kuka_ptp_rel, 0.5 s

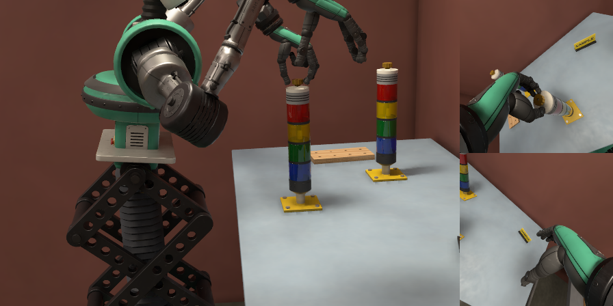R joints 30 73 29 120 82 -110 22, 379 -399 426, 0 0 -100, 100 0 0, 96, tips 15 -12 123, 21 106 124, 4 106 125, -13 107 122, -28 104 102. L joints 142 16 -105 116 91 -70 93, 392 -78 337, -1 -1 -100, -99 14 1, 32, tips 15 -23 125, 24 -70 126, 6 -70 125, -10 -40 66, -21 -39 60. Torso joints 237. Base. Camera 32 -1574 580, 11 96 -27, 99 -13 -6

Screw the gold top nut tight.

R: PTP_REL {A1 0.07, A2 0.02, A3 0.09, A4 0.02, A5 0.07, A6 -0.09, A7 0.02}
L: PTP_REL {A1 1.93, A2 -7.42, A3 -0.81, A4 -5.93, A5 6.02, A6 -9.10, A7 15.75}
L: GRIP(31.5)
